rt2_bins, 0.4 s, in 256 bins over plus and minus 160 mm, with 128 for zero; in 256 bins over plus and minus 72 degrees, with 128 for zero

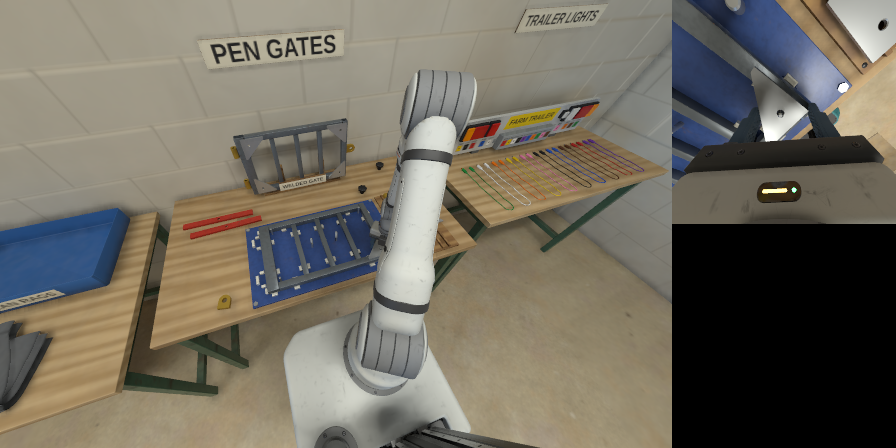R 393 -194 39, 0 0 -100, -70 -71 0, 69. Base. Camera -4 126 776, 60 -20 -78, -31 -95 0

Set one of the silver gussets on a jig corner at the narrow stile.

0 128 128 127 128 128 128 73 128 128 128
